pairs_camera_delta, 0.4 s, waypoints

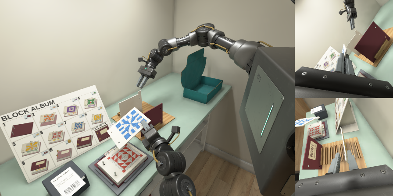R -47 -76 985, -48 88 -7, -69 -32 65, 22. L -12 109 675, -41 -47 78, 40 68 62, 3. Base. Camera 620, -5 -87 -50

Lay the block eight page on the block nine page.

R: position x=+0 y=+5 z=+2 rotation rx=+0.0 ry=+0.4 rz=+0.2 | L: position x=+2 y=+82 z=+38 rotation rx=-11.6 ry=-18.9 rz=+4.2 grip=-3 | base forward=+0 left=+0 turn_left=+0.0
